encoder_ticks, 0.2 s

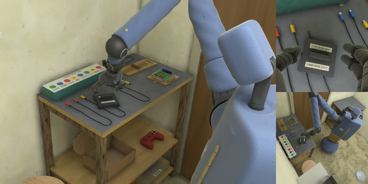R joints -28 136 17 131 -70 -11 -67, 627 -546 81, 29 -50 -82, -77 -63 11, 92, tips 0 -58 177, 15 56 178, -15 56 178. Torso joints 530. Base. Camera 257 765 858, 14 -86 -50, -98 -19 6
1733,3594,2247,3535,1248,1925,1291,92,0,-58,177,15,56,178,-15,56,178,530,0,0,2048

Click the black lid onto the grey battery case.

1722,3595,2246,3535,1252,1916,1295,76,0,-48,177,15,46,178,-15,46,178,530,0,0,2048
